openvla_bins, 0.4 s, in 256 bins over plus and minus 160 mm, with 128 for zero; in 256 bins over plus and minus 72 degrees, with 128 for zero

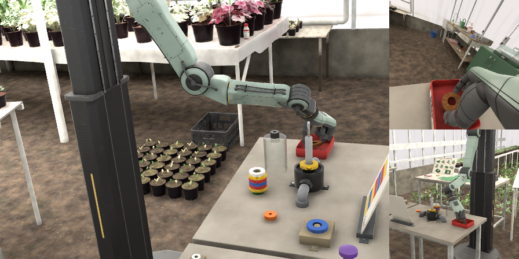R 437 46 1858, -1 83 56, 89 -25 39, 32, tips 20 21 148, 20 89 150, 8 54 75, -13 52 68. Base. Camera 815, -9 -92 -37

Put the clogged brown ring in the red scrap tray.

129 136 132 128 128 128 37 128 128 128 128 128 128 128 128 128 128 128 128 128 128 128
